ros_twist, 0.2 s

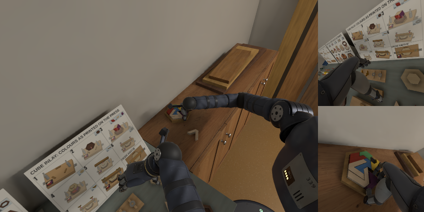R 457 -530 842, 0 0 -100, 12 -99 0, 27, tips 16 18 107, 16 76 108, 7 45 63, -10 42 56, -22 42 51. L 611 7 1055, 0 0 -100, -100 0 0, 96, tips 15 12 123, 21 -106 124, 4 -106 125, -13 -107 122, -28 -104 102. Camera 472 272 1651, 13 -74 -66, -99 -10 -8

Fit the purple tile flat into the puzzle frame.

right_twist: {linear: {x: 0.003, y: 0.006, z: -0.007}, angular: {x: 0.00, y: 0.00, z: 0.00}}
right_gripper: {position: 0.012}
right_thumb: {thumb_x: 0.000, thumb_y: 0.000, thumb_z: 0.000}
right_index: {index_x: 0.000, index_y: 0.000, index_z: 0.000}
right_middle: {middle_x: 0.000, middle_y: 0.000, middle_z: 0.000}
right_ring: {ring_x: 0.000, ring_y: 0.000, ring_z: 0.000}
right_little: {little_x: 0.000, little_y: 0.000, little_z: 0.000}
left_twist: {linear: {x: 0.000, y: 0.000, z: 0.000}, angular: {x: 0.00, y: 0.00, z: 0.00}}
left_gripper: {position: 0.096}
left_thumb: {thumb_x: 0.000, thumb_y: 0.000, thumb_z: 0.000}
left_index: {index_x: 0.000, index_y: 0.000, index_z: 0.000}
left_middle: {middle_x: 0.000, middle_y: 0.000, middle_z: 0.000}
left_ring: {ring_x: 0.000, ring_y: 0.000, ring_z: 0.000}
left_little: {little_x: 0.000, little_y: 0.000, little_z: 0.000}
